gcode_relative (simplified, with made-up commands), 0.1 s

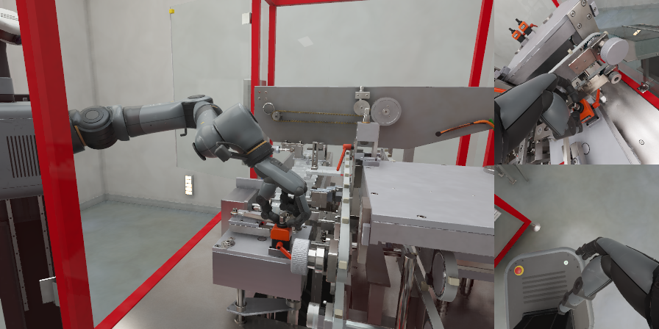R 129 -178 481, -32 65 -69, 65 -38 -65, 96, tips 17 -13 122, 29 106 124, 6 107 125, -18 107 121. L 597 519 1096, -1 0 -100, -72 -69 0, 6, tips 14 -30 107, 25 -62 109, 6 -44 65, -13 -42 57. Camera 1084 181 1356, -86 45 -23, 46 89 1

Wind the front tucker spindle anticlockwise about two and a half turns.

T2 G91 G1 X-0.7 Y-0.6 Z-0.9 A-0.1 B0.1 C10.1 S0.0
